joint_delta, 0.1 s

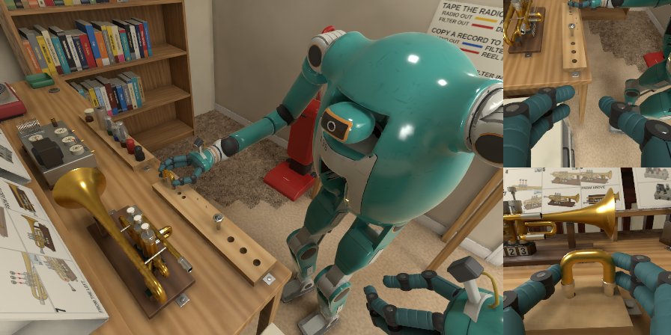R joints 4 30 -11 102 -27 2 145, 522 -255 852, 95 31 -1, 31 -95 0, 51, tips 0 -33 145, 12 34 146, -12 36 146. L joints -14 90 22 114 -43 67 -161, 333 313 1017, 12 -76 -64, -99 -17 1, 28, tips 0 21 146, 12 -21 147, -12 -26 147. Torso joints 475. Base. Camera 616 381 1397, -39 -67 -63, -88 46 6

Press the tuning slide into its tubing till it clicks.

R505531491536522463513485t500524493i500480496m500479496 L500500500500500500500499t500500500i500500500m500500500 B500500500
